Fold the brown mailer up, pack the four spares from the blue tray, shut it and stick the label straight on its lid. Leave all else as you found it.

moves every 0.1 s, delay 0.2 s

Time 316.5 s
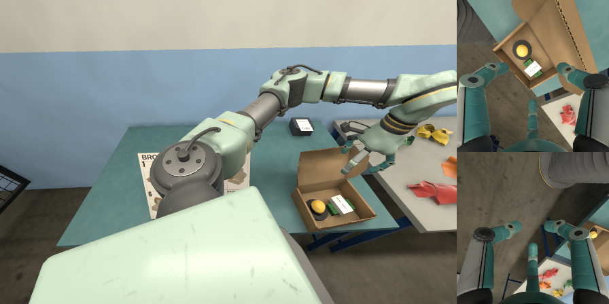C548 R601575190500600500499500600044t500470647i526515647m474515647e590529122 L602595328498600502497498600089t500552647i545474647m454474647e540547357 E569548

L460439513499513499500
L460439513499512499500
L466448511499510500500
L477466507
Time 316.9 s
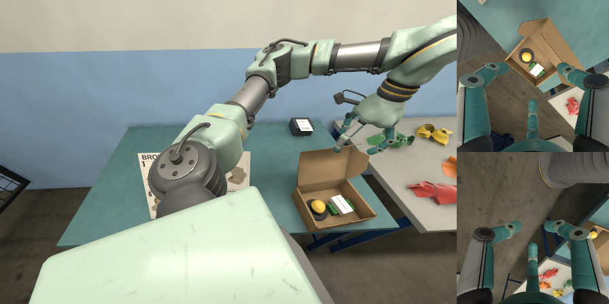C548 R601575190500600500499500600044t500470647i526515647m474515647e590529122 L590576332500600501511499599089t500552647i545474647m454474647e529535362 E569548

hold
hold
hold
hold
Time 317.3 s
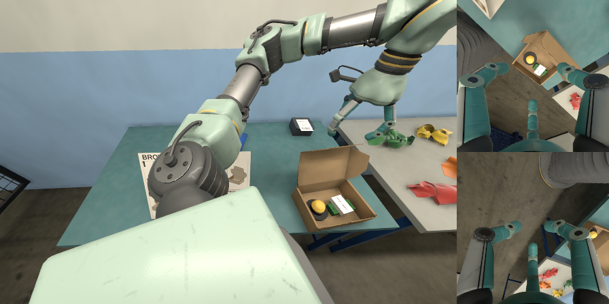C548 R601575190500600500499500600044t500470647i526515647m474515647e590529122 L585568334500600500516500599089t500552647i545474647m454474647e525530363 E569548

hold
hold
hold
hold
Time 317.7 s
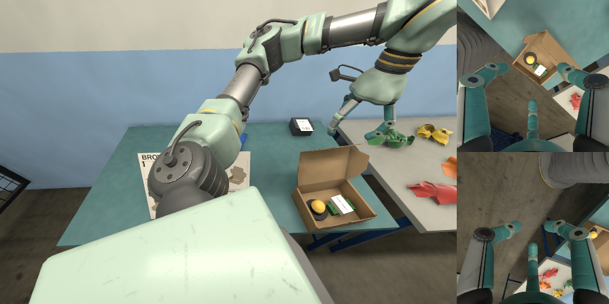C548 R601575190500600500499500600044t500470647i526515647m474515647e590529122 L585568334499600500516500599089t500552647i545474647m454474647e524530363 E569548

L499498499
hold
hold
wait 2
B501497504
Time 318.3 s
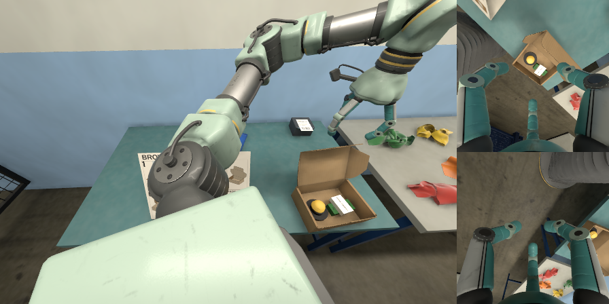C548 R601575190500600500499500600044t500470647i526515647m474515647e590529122 L585567334499600500516500599089t500552647i545474647m454474647e524530363 E569548

B502492511
B504486519
B505480526
B507474533
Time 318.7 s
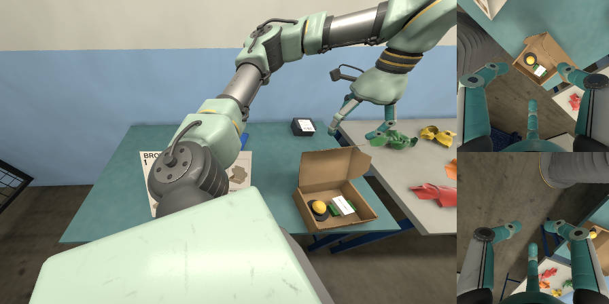C548 R601575190500600500499500600044t500470647i526515647m474515647e591529121 L585567333500600500516500599089t500552647i545474647m454474647e525530362 E569548

B509469540
B511464547
B513460554
B514455560
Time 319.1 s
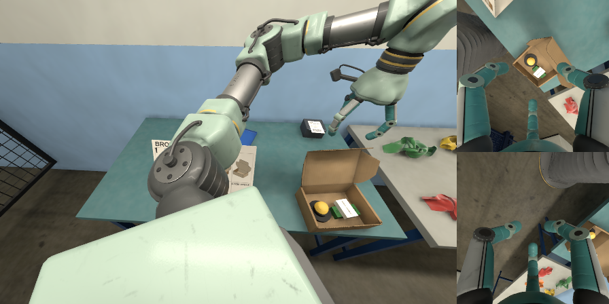C548 R601575190500600500499500600044t500470647i526515647m474515647e591529121 L585567333500600500516500599089t500552647i545474647m454474647e525530362 E569548

B516451565
B517448570
B518445574
B519442578
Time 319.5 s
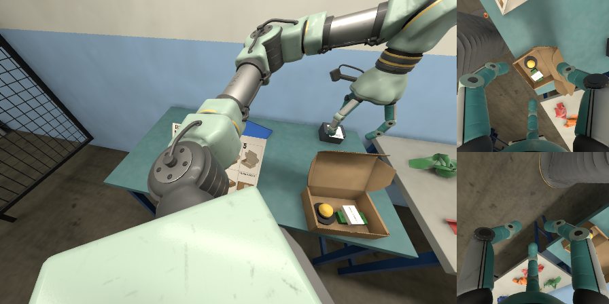C548 R601575190500600500499500600044t500470647i526515647m474515647e591529122 L585567334500600500516500599089t500552647i545474647m454474647e525530363 E569548

L499499499 B520439581
B521438583
B521437584
B522436585
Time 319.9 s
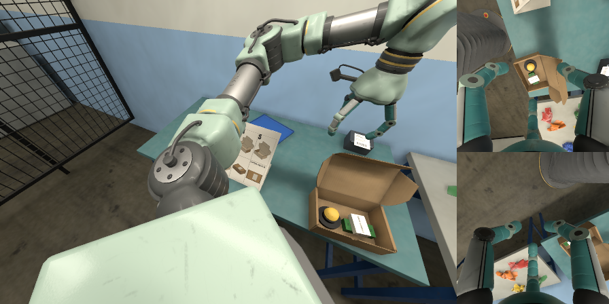C548 R601575190500600500499500600044t500470647i526515647m474515647e591529122 L585567334500600500516500599089t500552647i545474647m454474647e525530363 E569548

B522436585
B522437584
B521438583
B520440581
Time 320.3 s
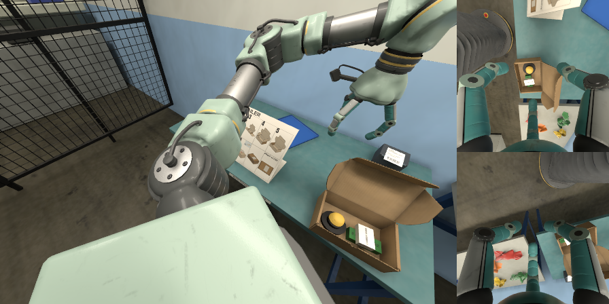C548 R601575190500600500499500600044t500470647i526515647m474515647e591529122 L585567334500600500516500599089t500552647i545474647m454474647e525530363 E569548

B519442578
B518444575
B517447571
B516451566
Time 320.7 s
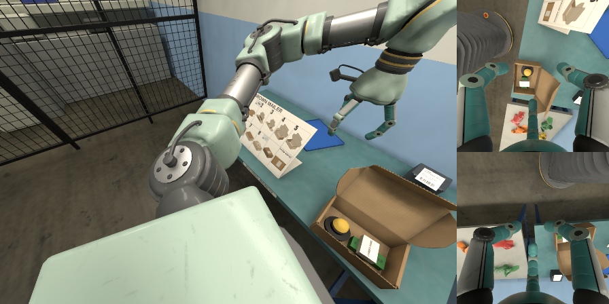C548 R601575190500600500499500600044t500470647i526515647m474515647e590529122 L585567334500600500516500599089t500552647i545474647m454474647e525530363 E569548

B515455560
B513459555
B511463548
B509468542
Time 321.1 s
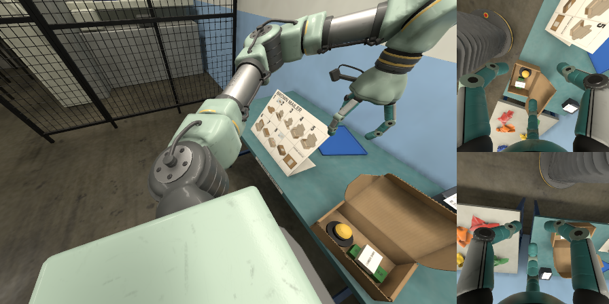C548 R601576190500600500499500600044t500470647i526515647m474515647e590529123 L585567334499600501516500599089t500552647i545474647m454474647e524530364 E569548

B508474535
B506479527
B504485519
B502491512
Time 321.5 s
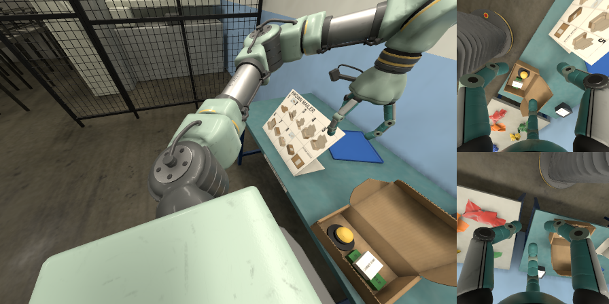C548 R601576190500600500499500600044t500470647i526515647m474515647e590529123 L584567334500600501516500599089t500552647i545474647m454474647e524530364 E569548

hold
hold
hold
hold
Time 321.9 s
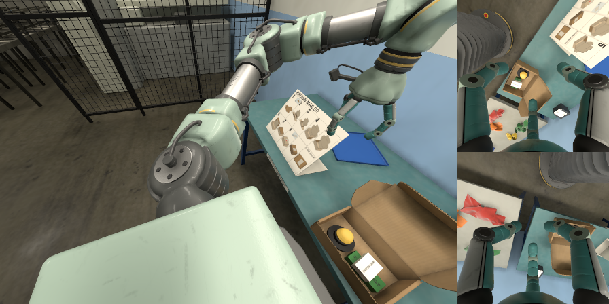C548 R601575190500600500499500600044t500470647i526515647m474515647e590529122 L584567334499600500516500599089t500552647i545474647m454474647e524530363 E569548

hold
hold
hold
hold
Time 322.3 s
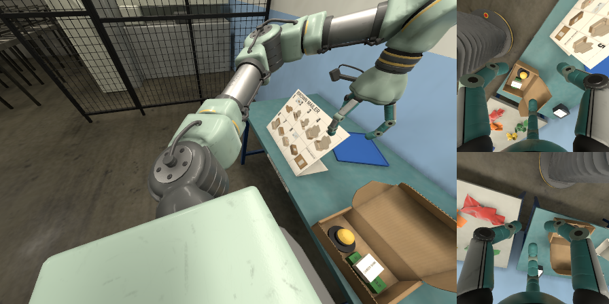C548 R601575190500600500499500600044t500470647i526515647m474515647e590529122 L585567334500600500516500599089t500552647i545474647m454474647e524530363 E569548

hold
hold
R499500500 L498500500
R499505500e501506502 L499505500e502506499
R499511500e501512502 L499511499e502513499
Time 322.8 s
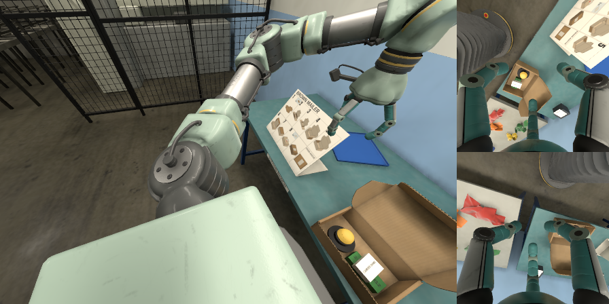C548 R601575190500600500499500600044t500470647i526515647m474515647e590529122 L585567333499600500516500599089t500552647i545474647m454474647e524530363 E569548

R499519499e501520502 L499519500e502521499
R499525500e502526501 L499525500e502527499
R499531500e502531501 L499531500e502531500
R498534500e502533501 L499534500e502534500
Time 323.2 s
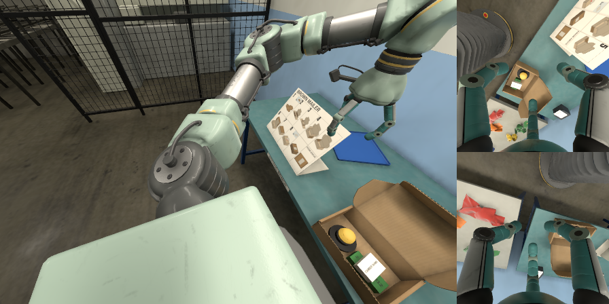C548 R601576190500600500499500600044t500470647i526515647m474515647e590530122 L585568334500600500516500599089t500552647i545474647m454474647e525531363 E569548

R498532500e502533501 L499533499e502533500
R499530500e501531501 L498530499e502531499
R499528500e501530501 L498528499e502530499
R499528500e501530501 L498528500e502530499
